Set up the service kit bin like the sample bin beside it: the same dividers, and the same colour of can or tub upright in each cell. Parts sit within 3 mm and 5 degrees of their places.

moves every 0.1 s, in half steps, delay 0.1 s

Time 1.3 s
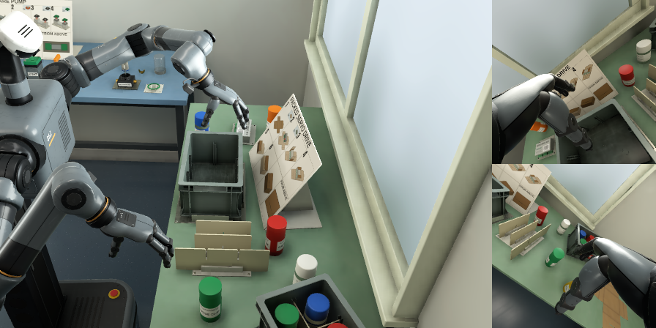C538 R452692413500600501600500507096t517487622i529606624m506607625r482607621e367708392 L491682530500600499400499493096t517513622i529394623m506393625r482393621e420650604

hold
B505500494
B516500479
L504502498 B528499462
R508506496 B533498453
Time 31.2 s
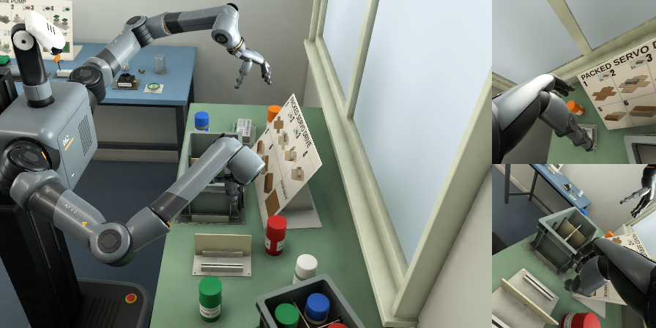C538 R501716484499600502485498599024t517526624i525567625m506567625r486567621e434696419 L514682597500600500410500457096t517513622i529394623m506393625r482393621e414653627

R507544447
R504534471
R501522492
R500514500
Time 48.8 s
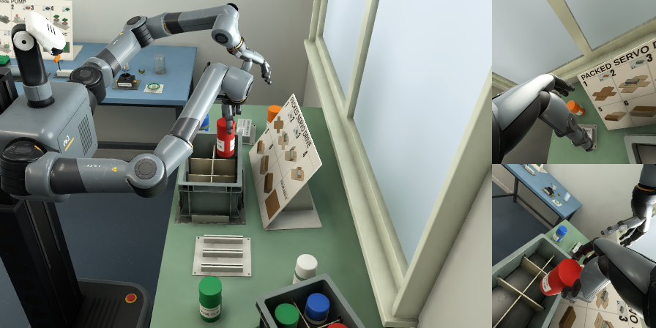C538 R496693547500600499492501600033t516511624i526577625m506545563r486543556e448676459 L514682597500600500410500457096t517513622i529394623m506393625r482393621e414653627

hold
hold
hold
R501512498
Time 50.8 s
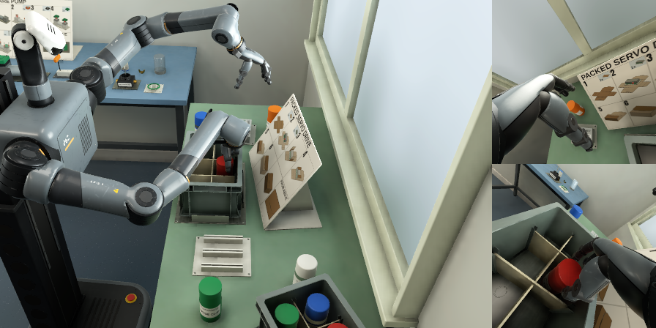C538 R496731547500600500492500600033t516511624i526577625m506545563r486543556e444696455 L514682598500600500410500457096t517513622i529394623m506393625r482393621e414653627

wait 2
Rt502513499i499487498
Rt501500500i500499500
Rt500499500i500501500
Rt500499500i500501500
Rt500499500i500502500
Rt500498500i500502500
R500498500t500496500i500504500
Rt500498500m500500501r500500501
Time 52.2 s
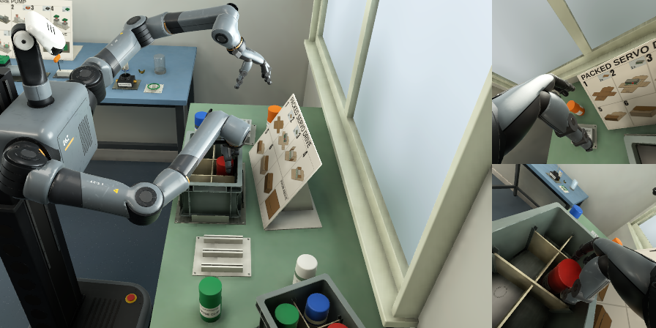C538 R496731547500600500492500600040t516508624i527584625m506544568r487540562e444696455 L514682597500600500410500457096t517513622i529394623m506393625r482393621e414653627

R498454499t500497500i500504500m500499505r500500504
R501428498500502500500t500494500i501507500
R503410493498506499500m500500502
R510404481498510499500
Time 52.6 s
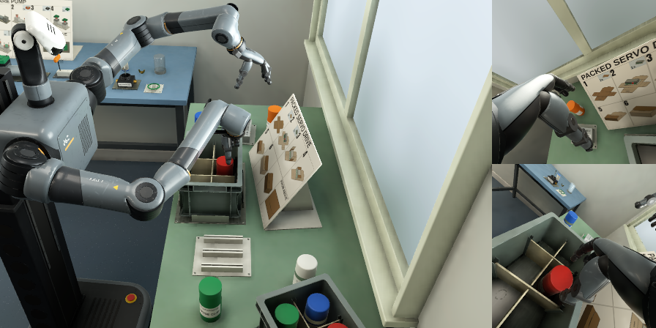C538 R496719547500600500493500600045t517504624i527589625m506544574r487540566e446692455 L514682597500600500410500457096t517513622i529394623m506393625r482393621e414653627

R519410465499514497500
R527434446499522497500
R534460436499528497500
R540480426499532497500e494490443
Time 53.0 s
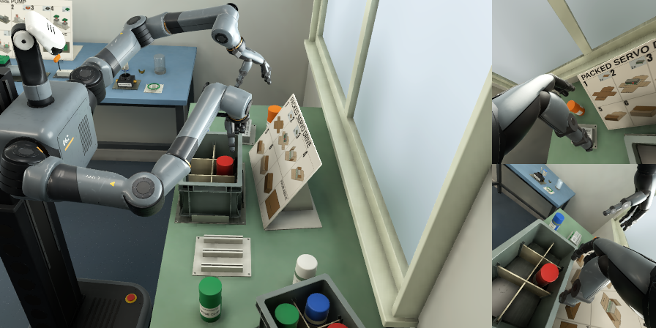C538 R501702538502600499507501600048t517502624i528590625m506544575r487540566e447684451 L514682598500600500410500457096t517513622i529394623m506393625r482393621e414653627

R543494420497534497500
R545508415497534497500
R547516411497532497500
R549520410497530497500
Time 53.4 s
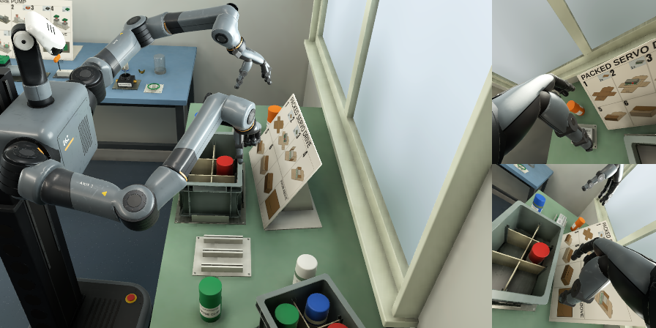C538 R510701519504600496532502595049t517502624i528590625m506544575r487540566e445684439 L514682597500600500410500457096t517513622i529394623m506393625r482393621e414653627

R549520410497528497500
R547522411497530497500
R547522411497530497500
R548522412497530497500
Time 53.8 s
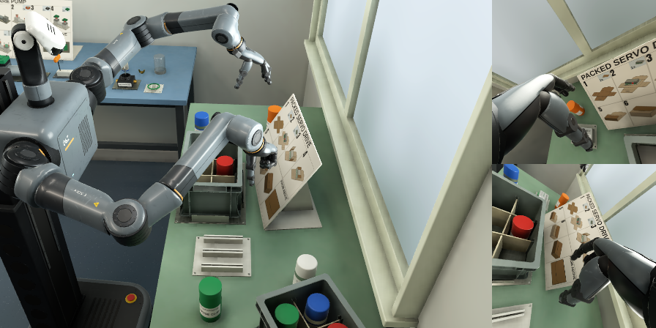C538 R521706499505600494553502585049t517502624i528590625m506544575r487540566e442686429 L514682597500600500410500457096t517513622i529394623m506393625r482393621e414653627

R549524410497530497500
R549522410497528497500
R548522412497528497500
R548522412498530495500
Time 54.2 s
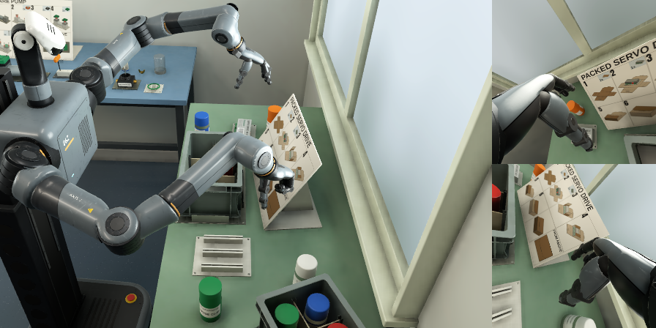C538 R532711479506599491571503571049t517502624i528590625m506544575r487540566e439688424 L514682597500600500410500457096t517513622i529394623m506393625r482393621e414653627

R548522412498530495500e495496487
R549522410497530497500
R548522412497530497500
R545522419497528497500
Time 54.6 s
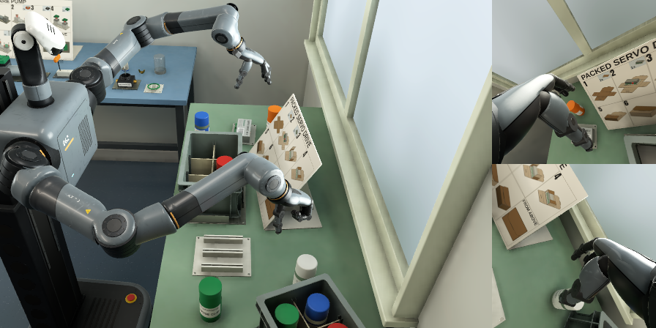C538 R543716459506599488585501553049t517502624i528590625m506544575r487540566e438687421 L514682597500600500410500457096t517513622i529394623m506393625r482393621e414653627

R541518430497524497500
R529512447497516497500
R519508467499510497500
R510504482499506497500
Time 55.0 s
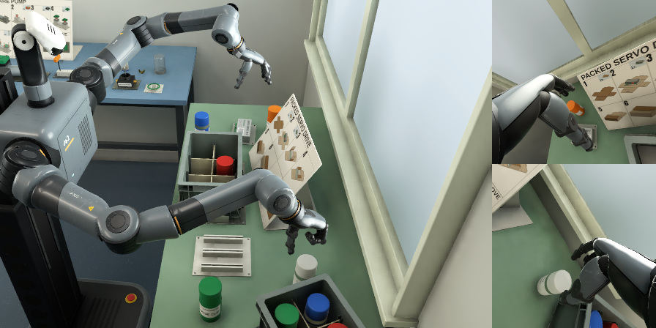C538 R550719445505599486592501538049t517502624i528590625m506544575r487540566e439687424 L514682597500600500410500457096t517513622i529394623m506393625r482393621e414653627

R505502493499504497500
R502502496
hold
hold
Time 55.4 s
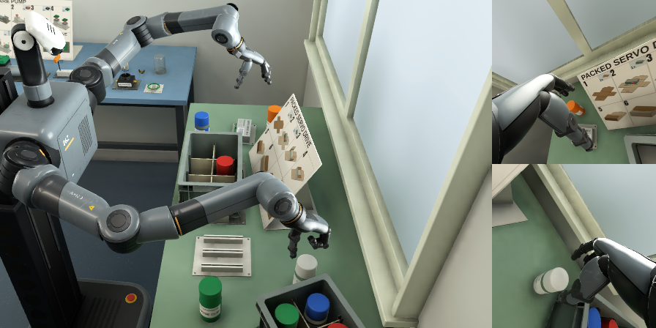C538 R551720443506599485593500536049t517502624i528590625m506544575r487540566e439687424 L514682597500600500410500457096t517513622i529394623m506393625r482393621e414653627

hold
R504514495
R508530491501500503500
R508536491
R507534494
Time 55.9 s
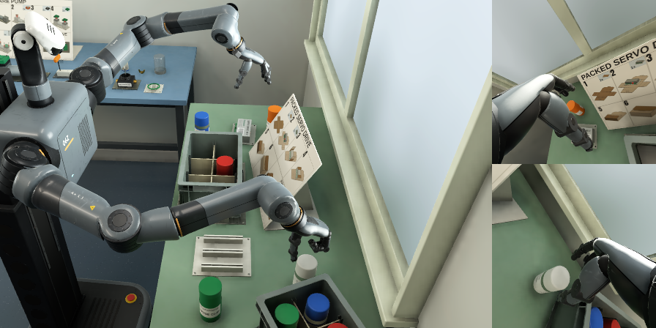C538 R552723442505599485593500536049t517502624i528590625m506544575r487540566e440687426 L514682597500600500410500457096t517513622i529394623m506393625r482393621e414653627

R501534498
R500532500t500502500i500498500
R500530500t500508500i499492500
R500526500t500512500i499489500
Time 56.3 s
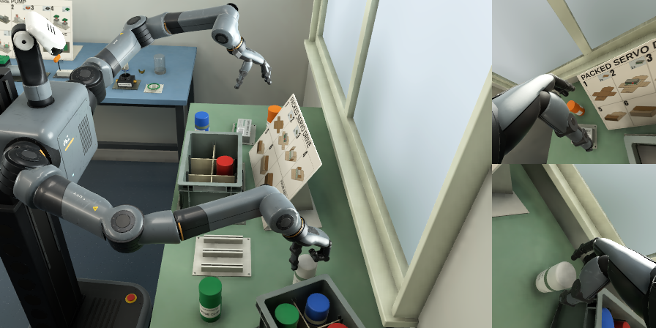C538 R553730441505599486593500536048t517502624i527590625m506544575r487540566e440690427 L514682597500600500410500457096t517513622i529394623m506393625r482393621e414653627

R500516500t500511500i499489500
Rt500499500i500499500
Rt501507500i500492499m500500499r500500499
Rt502522497i498478496m500500497r500500497
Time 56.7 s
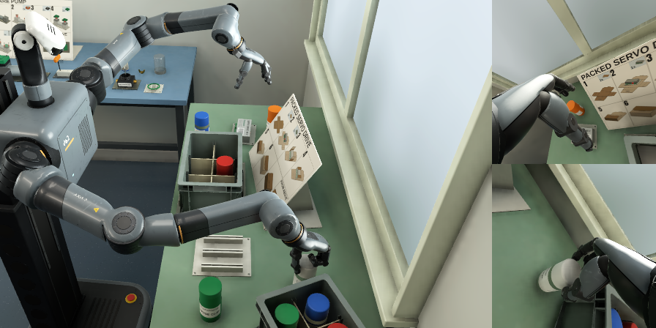C538 R553734441505599486593500536034t516512624i527580625m506544575r487540566e440691428 L514682597500600500410500457096t517513622i529394623m506393625r482393621e414653627

Rt503536491i497466489
Rm500500497r500500497
Rt505536490i497465488m500500497r500500497
Rt506532492i497468490m500500497r500500497
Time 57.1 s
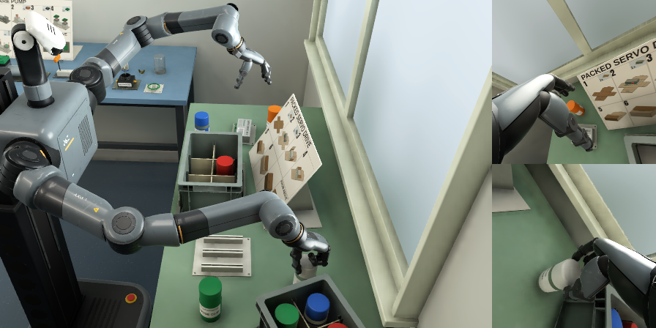C538 R553734441505599486593500536029t514515623i526577625m506544572r487540563e440691428 L514682597500600500410500457096t517513622i529394623m506393625r482393621e414653627

R498496499t507526495i498474493m500500497r500500497
R498476499t507521496i498479495m500500497r500500497
R498452504t506517498i498483497m500500497
R488428517t505515498i499485497m500500497r500501498e499472482
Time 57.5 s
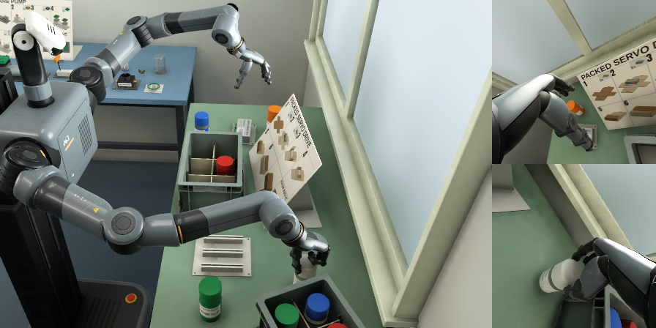C538 R553733441505599486593501536030t515514623i526577625m506544568r487540559e440691427 L514682597500600500410500457096t517513622i529394623m506393625r482393621e414653627

R475412533500496500500t503514499i499486498m500500497 L497498501
R464416550500492500500m500501498r500501499
R454428563500490500500t502519497i498482496r500501499
R448442571500490500500t502521497i498480496r500501499
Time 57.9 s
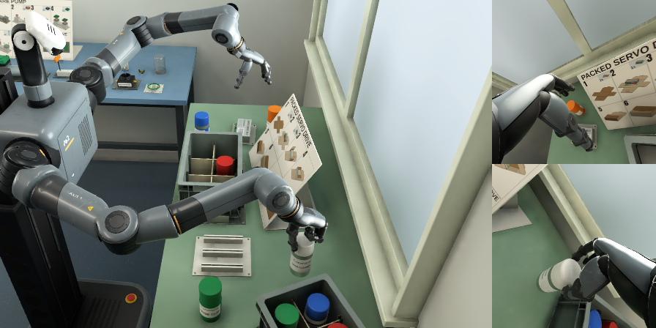C538 R549716448506599486592500539031t517513624i526577625m506544564r487541557e439686422 L514682597500600500410500457096t517513622i529394623m506393625r482393621e414653627

R445450579500490500500t503521496r500501499
R441460582501490503500t504521496i498479495
R439464583501488503500r500501500
R438466584500488500500e499494497
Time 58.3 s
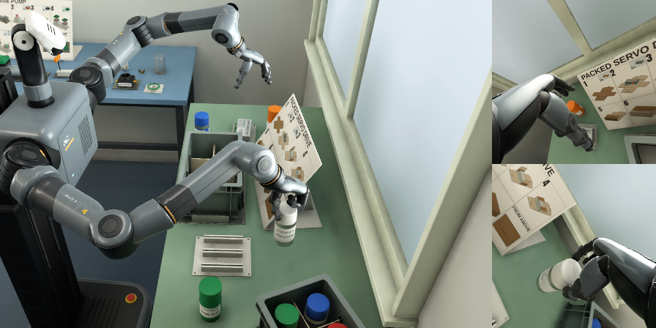C538 R537705464507599486589500545031t516514623i526577625m506545564r486542556e437685419 L514682597500600500410500457096t517513622i529394623m506393625r482393621e414653627

R440468585500490500500e503492503
R441468583501490503500
R441468583501490503500
R441466583502490501500
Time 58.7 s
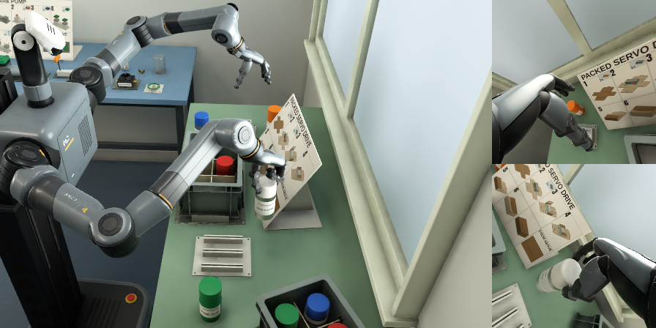C538 R524698483508599486585500553031t516514623i526577625m506545564r486543556e438684420 L514682597500600500410500457096t517513622i529394623m506393625r482393621e414653627

R441468583502490501500
R441470583500490500500
R438472584500490500500
R438478584500488500500
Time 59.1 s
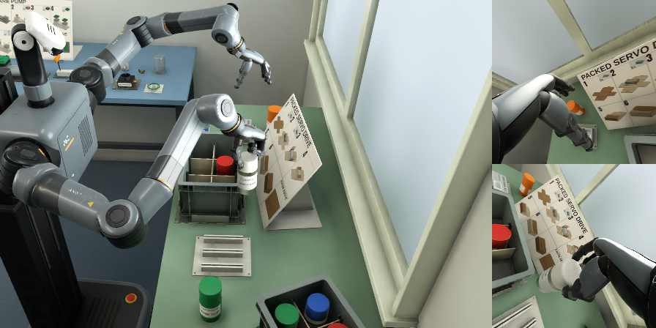C538 R511691502509599487581500559031t516514623i526577625m506545564r486543556e441682425 L514682597500600500410500457096t517513622i529394623m506393625r482393621e414653627

R441486583502486501500
R451502568501488503500
R463514552499492502500
R479520528500496500500
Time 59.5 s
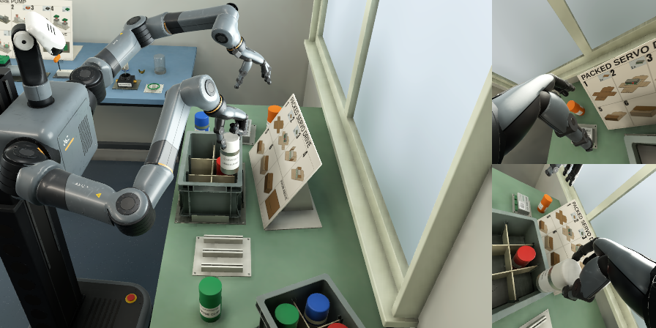C538 R498689519510599488575500566031t516514623i526577625m506545564r486543556e444681433 L514682598500600500410500457096t517513622i529394623m506393625r482393621e414653627

R491518511
R497512501502498501500
R498504499
R498500499
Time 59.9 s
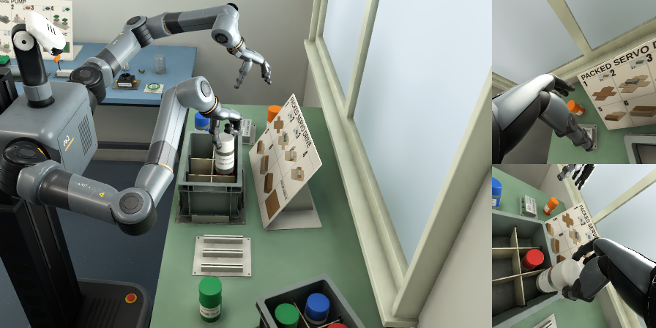C538 R496693523510599488574500568031t516514623i526577625m506545564r486543556e444683435 L514682597500600500410500457096t517513622i529394623m506393625r482393621e414653627

R500500500
hold
hold
R500512496e497502492
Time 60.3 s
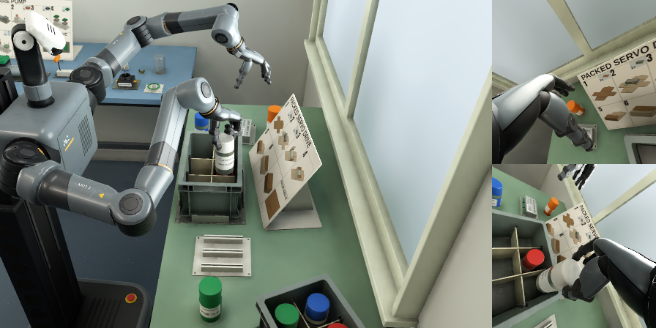C538 R496693523510599489573500568031t516514623i526577625m506545564r486543556e444684434 L514682598500600500410500457096t517513622i529394623m506393625r482393621e414653627

R501526494e495506487
R501542494
R499554497
R500564500
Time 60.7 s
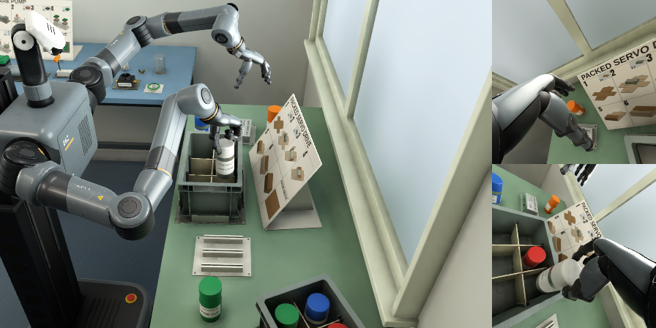C538 R496699522510599489573500568031t516514623i526577625m506545564r486543556e443686432 L514682598500600500410500457096t517513622i529394623m506393625r482393621e414653627

R500568500
R498570499
R497570501
R499568502
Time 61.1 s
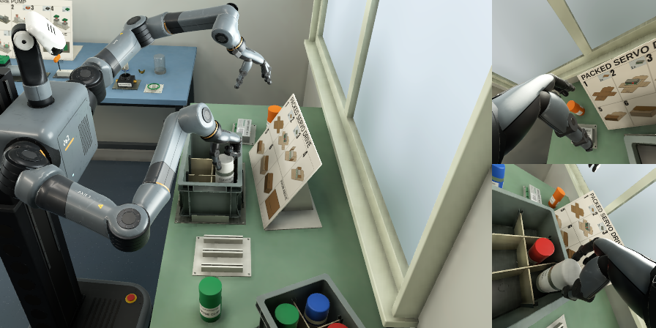C538 R496712522510599489573500568031t516514623i526577625m506545564r486543556e441693430 L514682598500600500410500457096t517513622i529394623m506393625r482393621e414653627

R500562500
R498546499
R497528501
R498520499
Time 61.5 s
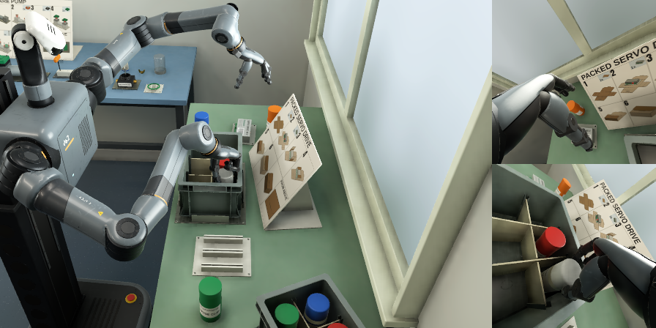C538 R496728522510599488573501568031t516514623i526577625m506545564r486543556e438700430 L514682598500600500410500457096t517513622i529394623m506393625r482393621e414653627

R500514500
R500510500
hold
hold
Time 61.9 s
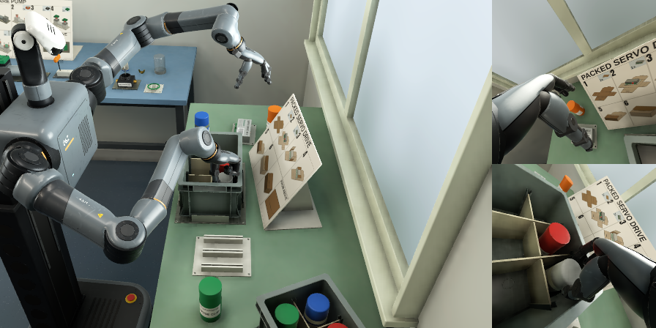C538 R496731522510599488573500568031t516514623i526577625m506545564r486543556e437701429 L514682597500600500410500457096t517513622i529394623m506393625r482393621e414653627

R498500499
hold
R500500500
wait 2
Rt503516498i499485497
Rt501505500i500495500
Rt500499500i500501500
Rt500499500i500501500
Rt500499500i500501500
Rt500498500i500502500
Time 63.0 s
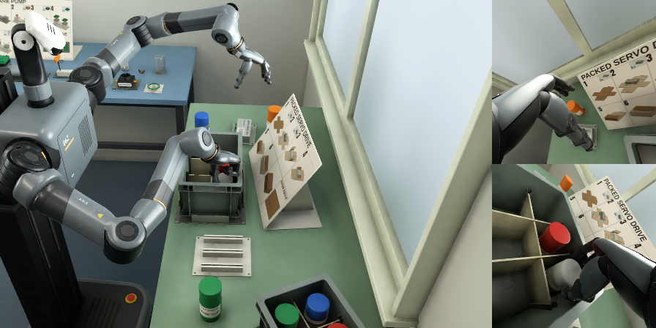C538 R496732522510599488573500568035t516511624i527579625m506545564r486543556e437702429 L514682597500600500410500457096t517513622i529394623m506393625r482393621e414653627

Rt500496500i500504500
R500498500
Rt501499500i500502500m500499503r500499503
Rm500500506r500498506
R498496499t501501500m500500506r500497507
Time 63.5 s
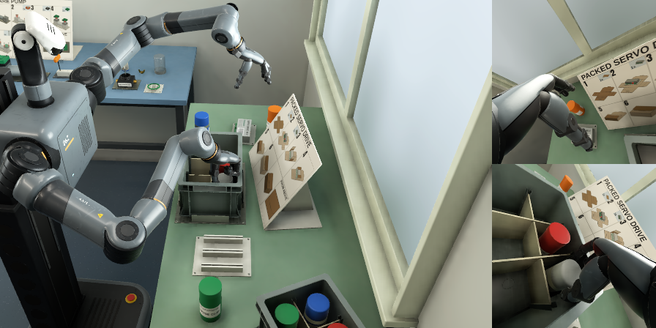C538 R496731522510599488573500568039t516508624i527583625m506544566r487542558e437701430 L514682598500600500410500457096t517513622i529394623m506393625r482393621e414653627

R498478499m500500506r500499506
R500454500t500497500i500503500m500499505
R501428498t500493500i501508500r500500502
R501410494m500500502r500500502e515454500
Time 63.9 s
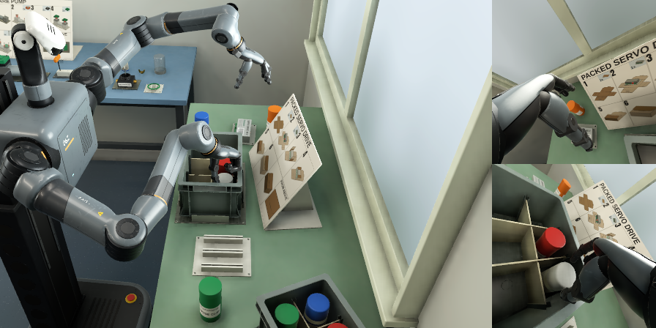C538 R496724522510599488573500568040t517507624i527585625m506544573r487541565e438699430 L514682597500600500410500457096t517513622i529394623m506393625r482393621e414653627

R499404478e511450489
R498408458502500501500i500501500
R496428433503500503500
R496450413503502503500
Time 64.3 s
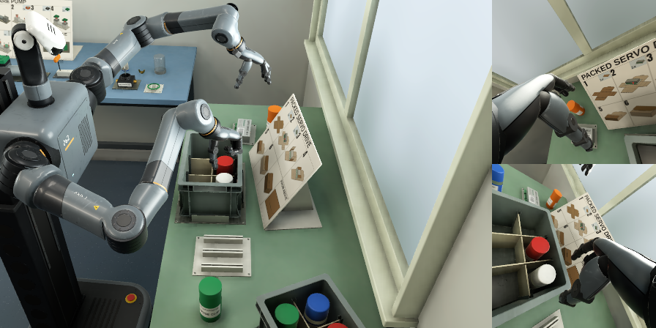C538 R496706518510599489573500568049t517502623i528591625m506544575r487541567e440690427 L514682598500600500410500457096t517513622i529394623m506393625r482393621e414653627

R495474400503502503500
R495492395
R495504395502500505500
R494512395502502505500
